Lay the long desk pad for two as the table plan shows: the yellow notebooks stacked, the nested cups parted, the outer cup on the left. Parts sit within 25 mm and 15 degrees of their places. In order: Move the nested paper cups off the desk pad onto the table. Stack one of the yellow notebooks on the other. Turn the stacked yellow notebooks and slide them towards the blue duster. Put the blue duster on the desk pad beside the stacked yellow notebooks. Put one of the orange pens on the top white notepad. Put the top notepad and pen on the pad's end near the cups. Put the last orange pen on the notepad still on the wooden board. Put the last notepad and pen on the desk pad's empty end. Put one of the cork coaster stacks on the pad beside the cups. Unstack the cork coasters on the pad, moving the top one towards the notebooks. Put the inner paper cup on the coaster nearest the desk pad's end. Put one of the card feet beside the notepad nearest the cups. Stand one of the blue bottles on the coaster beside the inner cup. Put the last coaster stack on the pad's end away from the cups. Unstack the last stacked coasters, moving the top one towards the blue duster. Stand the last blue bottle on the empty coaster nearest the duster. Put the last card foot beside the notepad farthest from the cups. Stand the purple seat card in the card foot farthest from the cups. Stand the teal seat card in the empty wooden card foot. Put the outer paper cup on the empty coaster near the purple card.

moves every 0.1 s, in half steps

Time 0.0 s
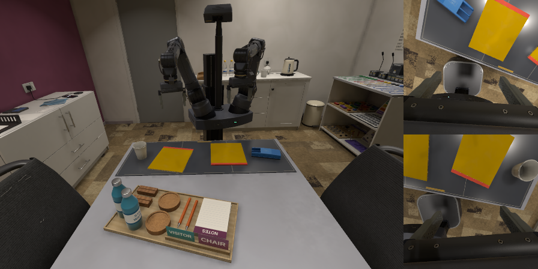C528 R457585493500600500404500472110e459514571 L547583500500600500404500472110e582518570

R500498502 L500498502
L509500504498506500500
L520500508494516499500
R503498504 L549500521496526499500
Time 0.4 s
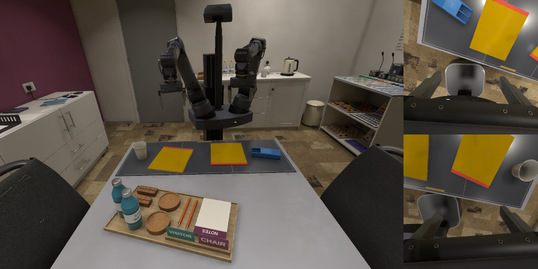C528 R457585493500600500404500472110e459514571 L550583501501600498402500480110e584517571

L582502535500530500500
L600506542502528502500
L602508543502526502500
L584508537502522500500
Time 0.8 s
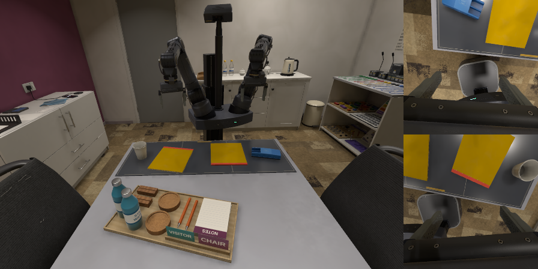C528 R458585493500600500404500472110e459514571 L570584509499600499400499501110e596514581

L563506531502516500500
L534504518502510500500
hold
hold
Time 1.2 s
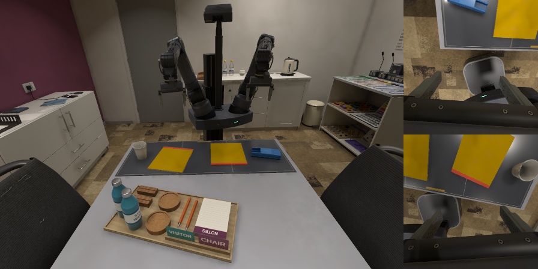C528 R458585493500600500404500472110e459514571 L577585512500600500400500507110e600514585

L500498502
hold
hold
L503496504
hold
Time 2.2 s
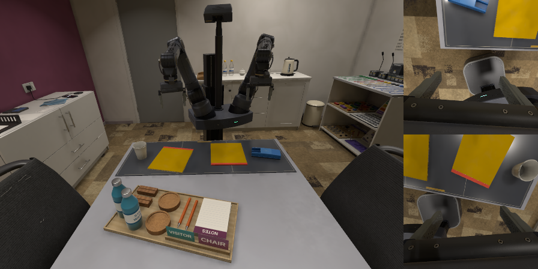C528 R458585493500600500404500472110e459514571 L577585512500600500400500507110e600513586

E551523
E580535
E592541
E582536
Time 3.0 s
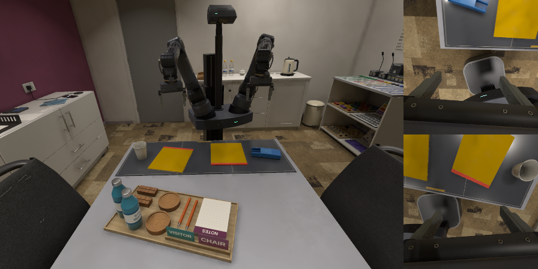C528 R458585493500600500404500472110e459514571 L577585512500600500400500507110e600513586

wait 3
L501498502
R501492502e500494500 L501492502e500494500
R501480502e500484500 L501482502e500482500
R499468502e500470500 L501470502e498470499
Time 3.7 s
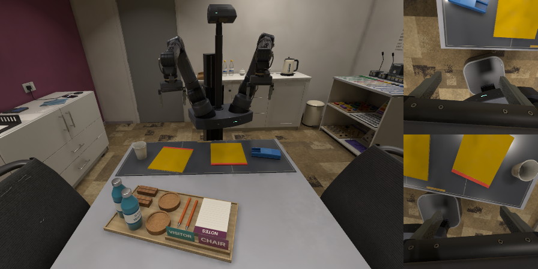C528 R458583493500600500404500472110e459512571 L577583512500600500400500507110e600512586

R499460502e500462500 L501460502e500462500
R501450502e500458500 L501450502e500458500
R501450502e500458500 L501450502e500460500
R501450502e500458500 L499452502e500458500
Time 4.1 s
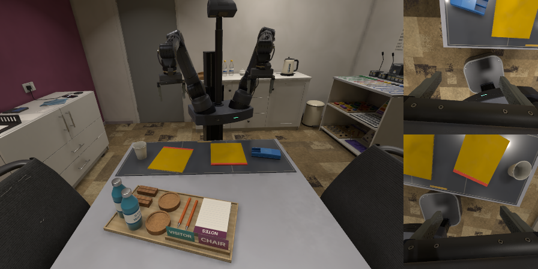C528 R458573493500600500404500472110e459503571 L577573512500600500400500507110e600503586

R501454502e500458500 L499456502e500458500
R499458502e500458500 L501458502e500460500
R501456502e500458500 L501456502e500458500
R501460502e501458498 L501460502e501458498
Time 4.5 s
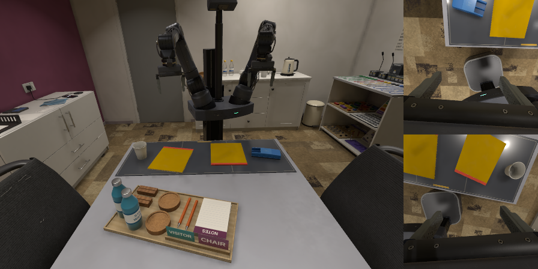C528 R458563493500600500404500472110e459494571 L577564512500600500400500507110e600494586

R499460502e501458498 L499460502e499458498
R501458502e500458500 L499458502e498458499
R501454502e500458500 L501454502e500458500
R501456504e500458500 L501456502e500458500
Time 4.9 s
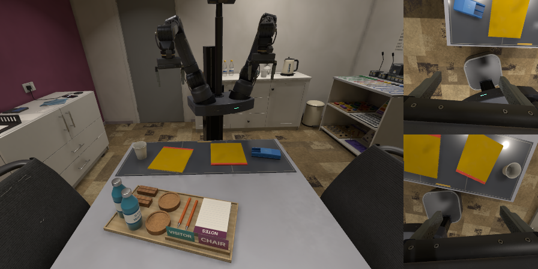C528 R458554493500600500404500472110e459485571 L577555512500600500400500507110e600485586

R501458502e500460500 L501460502e501460498
R499456502e500458500 L501458502e501458498
R499458502e501458498 L501458502e500458500
R501460502e501458498 L501460502e500458500
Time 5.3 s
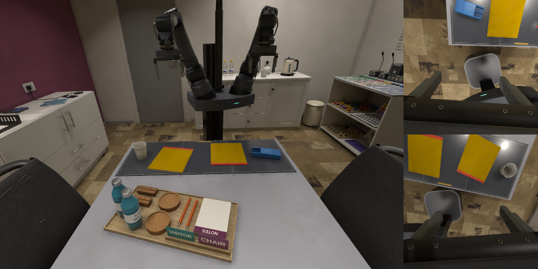C528 R457545493500600500404500473110e459476571 L577546512500600500400500507110e600476586

R501466502e501458498 L499468502e501460498
R501478502e501468498 L501478502e499468498
R501490502 Le499484498
hold
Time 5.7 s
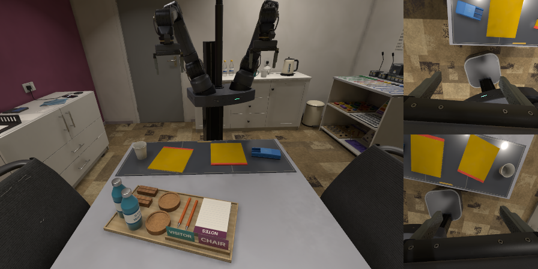C528 R458541493500600500404500472110e459469571 L577541512500600500400500507110e600469586

hold
hold
hold
B501499499
B505494493
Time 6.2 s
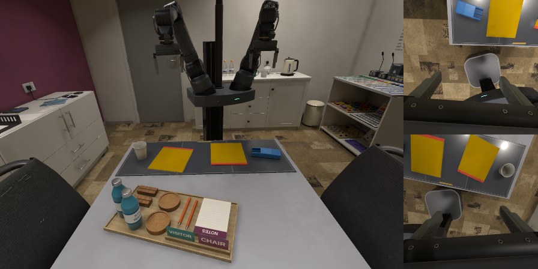C528 R457541493500600500404500473110e459470571 L577541512500600500400500507110e600469585

L499498502 B513484482
B522472470
B529462460
B533457454
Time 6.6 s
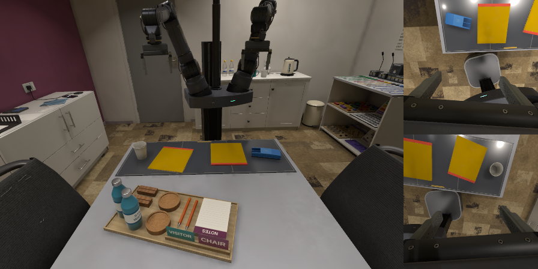C528 R440541489500600500402500481110e447470566 L560541497500600500401500515110e590469569

B535453450
B535454450
B532457454
B527465462
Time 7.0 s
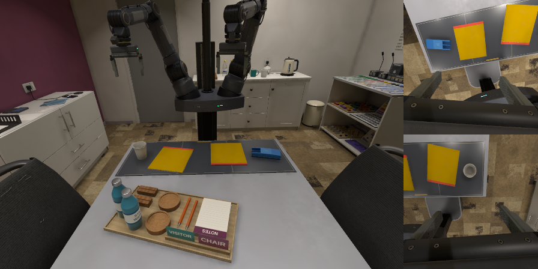C528 R407541484500600500400500495110e426469559 L528541475500600500405500530110e568469542

B520474471
B511487485
hold
hold
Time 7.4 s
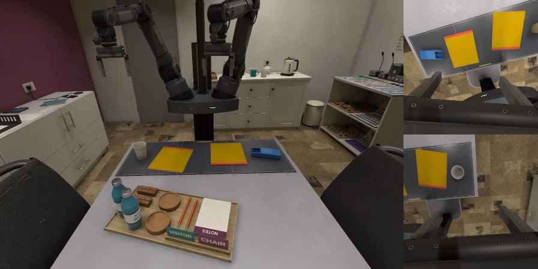C528 R395541484500600500400500501110e418469558 L515541468500600500406500535110e559469533

hold
hold
hold
hold
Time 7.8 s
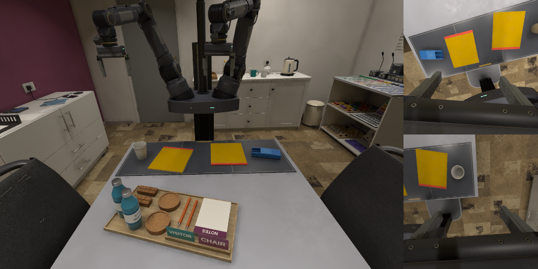C528 R395541483500600500400500501110e418470557 L515541468500600500406500535110e559469532

hold
R508524496500500500478
R512554488
R518584480
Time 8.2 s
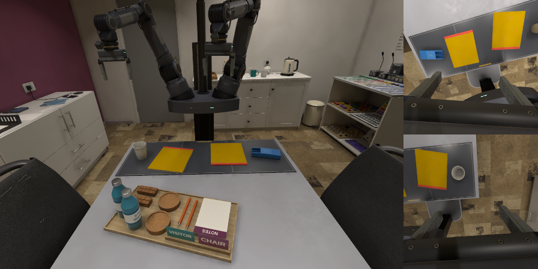C528 R397547482500600500400500501110e418470555 L515541468500600500406500535110e559469532

R524606474
R528620472498500502500
R530626474
R532626474
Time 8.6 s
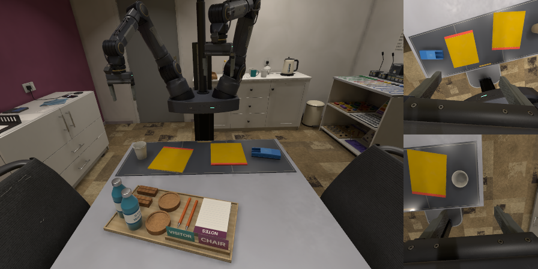C528 R402572476500600501400500501088e416473542 L515541468500600500406500535110e559469532

R530626474
R528626474
R528628476
R526626476
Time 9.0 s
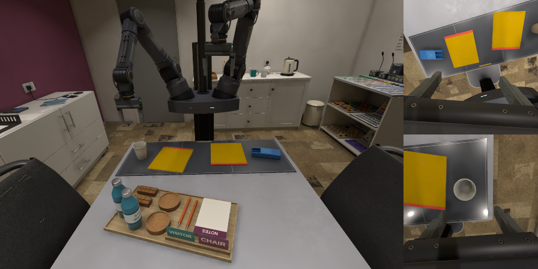C528 R408600470500600501400500501088e413482521 L515541468500600500406500535110e559469532

R522612478
R516588484
R512560490
R506528496
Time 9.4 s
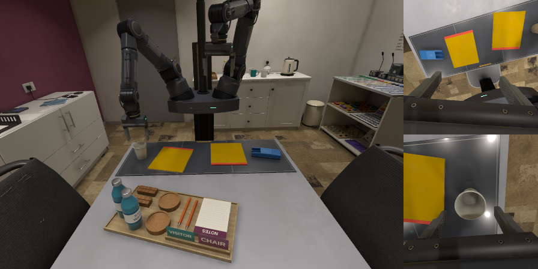C528 R412620466500600500400500501088e413494506 L515541468500600500406500535110e559469532

R504508500
hold
hold
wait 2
R500496502
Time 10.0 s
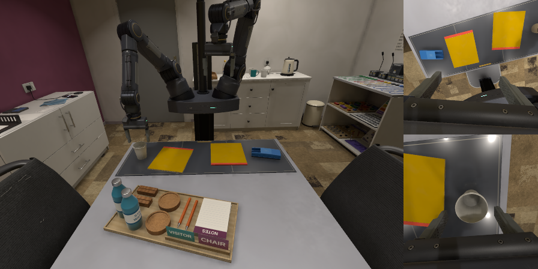C528 R412621466500600500400500501088e414495505 L515541468500600500406500535110e559469532

hold
hold
hold
R500514502500502500500
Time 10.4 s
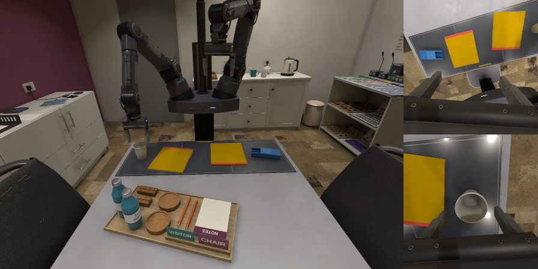C528 R412621466500600500400500501088e414494505 L515541468500600500406500535110e559469532

R498528502
R498532502
R500528502
R500524502
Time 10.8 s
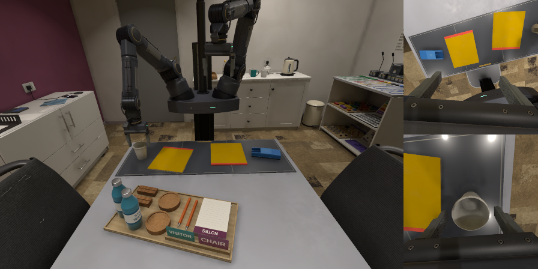C528 R412628466500600500400500502088e413499501 L515541468500600500406500535110e559469532

R502518502
R502510502
hold
R500498502
hold
R500498500500500500478
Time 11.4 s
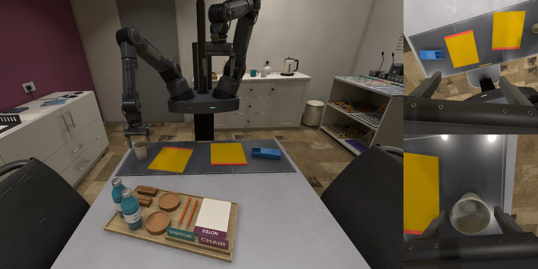C528 R412631466500600500400500502088e413501500 L515541468500600500406500535110e559469532

R502498502
R502498502
hold
hold
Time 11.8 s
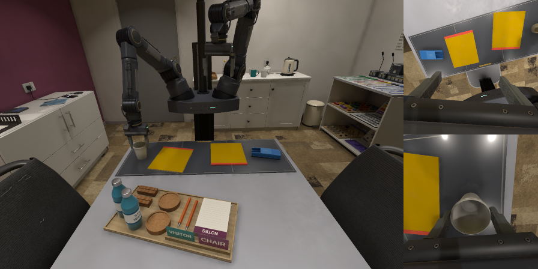C528 R412630466500600500400500502070e413501500 L515541468500600500406500535110e559469532

hold
R502496502
R502486502
R500474502
R500470502
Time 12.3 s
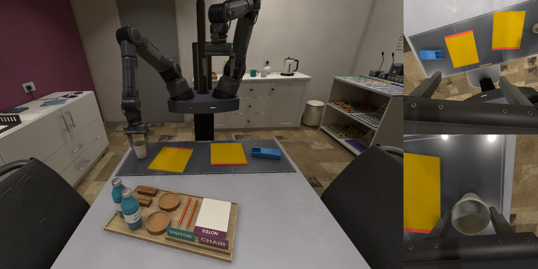C528 R412628466500600500400500502069e413499501 L515541468500600500406500535110e559469532

R502474502
R502484502
hold
hold
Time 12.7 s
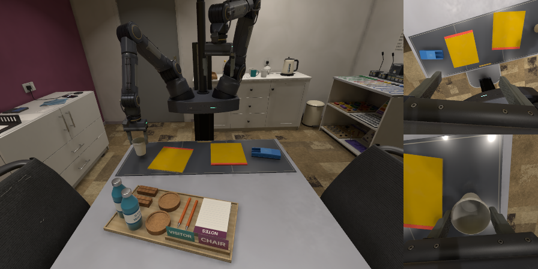C528 R412624466500600500400500501069e413497503 L515541468500600500406500535110e559469532

hold
R500488500
R500476496
R498470480
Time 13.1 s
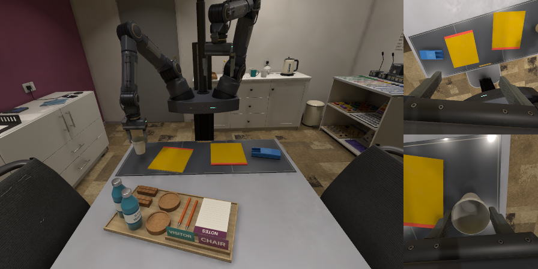C528 R412621465500600500400500501068e413495505 L515541468500600500406500535110e559469532

R494470460
R488476432
R481484410
R479494396
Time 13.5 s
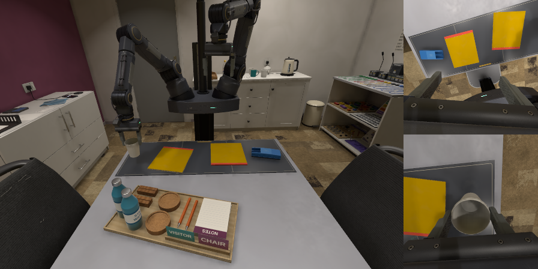C528 R408617448500600500400500502068e413498502 L515541468500600500406500535110e559469532

R479504390
R479516390
R479524396
R481532412
